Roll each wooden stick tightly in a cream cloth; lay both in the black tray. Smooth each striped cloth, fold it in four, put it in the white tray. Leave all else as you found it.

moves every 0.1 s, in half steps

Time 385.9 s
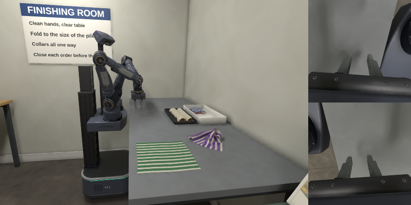C513 R471586573503600501599497514035e408489542 L466587607502600500401502485036e434490668

hold
hold
B500498500
B500494500
B500488500
B499481500
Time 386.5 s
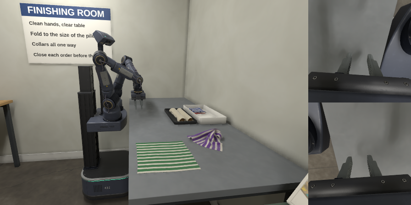C513 R471586571503600501599497514035e409489540 L466587605502600500401502485036e434490665

B499474500
B499468500
B499463500
B498457500
B498452500
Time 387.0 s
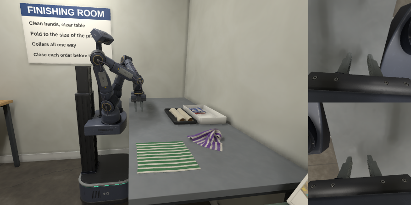C513 R473586552503600500599497514035e410489522 L468587586502600500401502485036e436490647

B498446500
B498442500
B498439500
B498435500
B498432500
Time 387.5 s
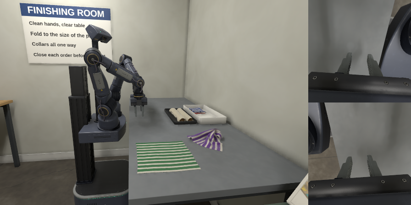C513 R477586520503600500599497514035e414489490 L472587554502600500401502485036e439490615

B498431500
B498429500
B498427500
B498429500
B498428500
